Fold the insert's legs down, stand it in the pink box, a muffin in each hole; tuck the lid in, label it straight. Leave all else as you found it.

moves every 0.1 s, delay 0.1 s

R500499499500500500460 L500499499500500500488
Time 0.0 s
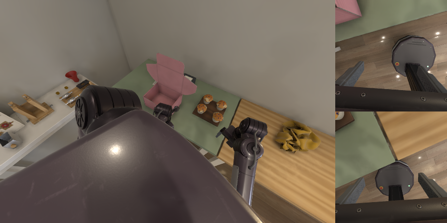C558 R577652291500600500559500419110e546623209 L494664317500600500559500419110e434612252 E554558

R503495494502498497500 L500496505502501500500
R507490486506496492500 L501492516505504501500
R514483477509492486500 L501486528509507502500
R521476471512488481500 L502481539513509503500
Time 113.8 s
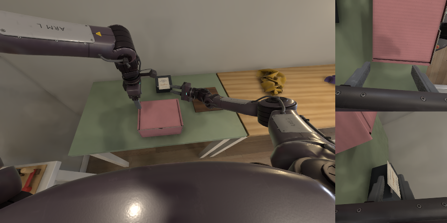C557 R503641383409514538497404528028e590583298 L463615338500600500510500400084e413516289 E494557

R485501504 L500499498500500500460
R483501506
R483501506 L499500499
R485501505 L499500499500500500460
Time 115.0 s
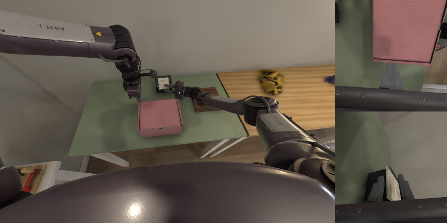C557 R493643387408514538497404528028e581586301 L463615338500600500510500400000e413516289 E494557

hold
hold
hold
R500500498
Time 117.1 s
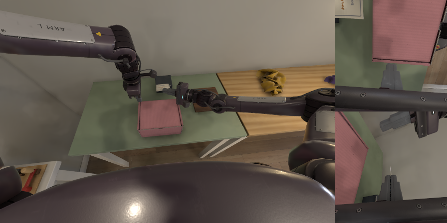C557 R492615353409515538496404528000e610565290 L463615338500600500510500400000e413516289 E494557

R492501448e507501491 L508500499
R493500450 L516500500
R494500461 L525500502
R496500473500500501500 L532501502
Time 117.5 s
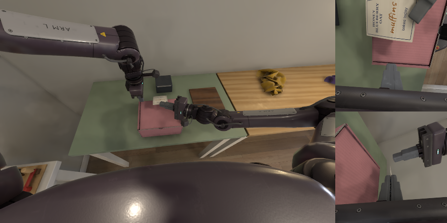C557 R489615330409515539496404528000e614565284 L467616338500600500510500400000e416516291 E494557

R498500485 L534501502
L532501502
L526501501e524503507
L518500501e518501504
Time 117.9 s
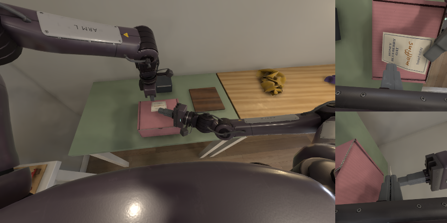C557 R488616323409514539497404528000e614567282 L481616340500600500510500400000e426518295 E494557

L508499500
hold
hold
hold
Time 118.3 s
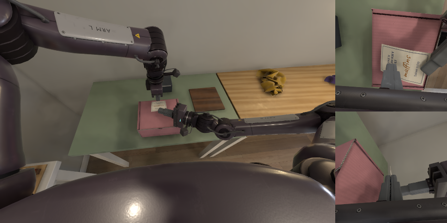C557 R488615323409514539497404528000e614567282 L486616340500600500510500400000e431518296 E494557

hold
hold
R500500499
hold
hold
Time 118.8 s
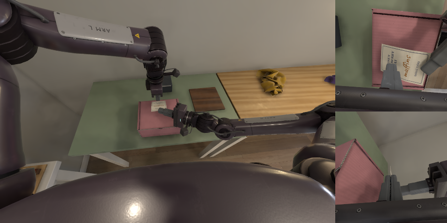C557 R488616323409514539497404528000e614567282 L486616340500600500510500400000e431518296 E494557

R499500499
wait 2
R499507498494500499500
R498514497488500498500 L499501498
R498516497484500498500 L499509498
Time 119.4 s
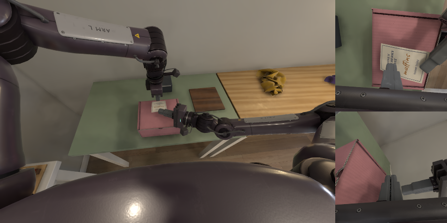C557 R488618323409517538496406534000e614567282 L486616340500600500510500400000e431518296 E494557

R499515496482500498500 L499518499
R499513495482500498500 L499524499
R499512495482500498500e498495505 L499526499
R500510495483500498500e498494505 L500524498
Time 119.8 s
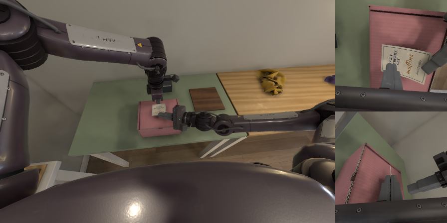C557 R488625322410529531494419558000e614566283 L486625340500600500510500400000e431522298 E494557

R500507495486500498500e498495504 L500520499
R499503496493500499500 L499515499
R499501497 L499511498
L499509498
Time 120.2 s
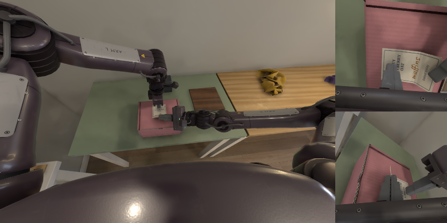C557 R488628320410536526493430571000e613565284 L486634340500600500510500400000e433528300 E494557

L499509498
L499505499
L499505499
hold
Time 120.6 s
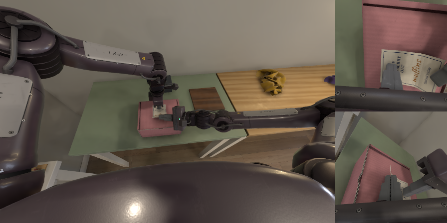C557 R488628321410535527493429570000e613565285 L486636340500600501510501400000e433530301 E494557

hold
R499500500500500500500
hold
hold
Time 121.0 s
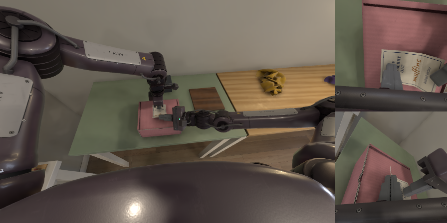C557 R488628321410535527493429570000e613565285 L486636341500600500510500400000e433530301 E494557

hold
R499499500500500500512
hold
hold
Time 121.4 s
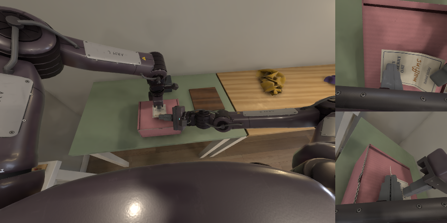C557 R488628321410535527493429570000e613565285 L486636341500600500510500400000e433530302 E494557

hold
R503498498
R511493494
R521489492499500499500
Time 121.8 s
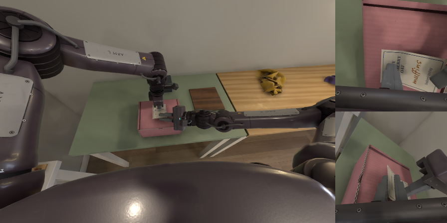C557 R489627321410535527493429570012e614565285 L487635341500600500510500400000e433530301 E494557

R527486490
R530485492500500500540
R533485494500499500540
R537485496500499500540 L498502498
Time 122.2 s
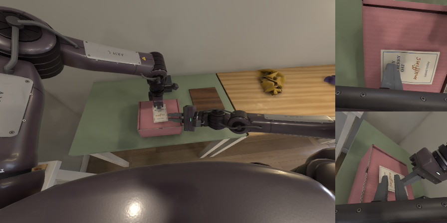C557 R501621317410536526493430571012e622559272 L486636341500600500510500400000e433530302 E494557

R541485498500500500540 L499495494
R544484499500500500540 L500491487
R545483498500500500540 L501493476
R541484497500500500528 L501501473
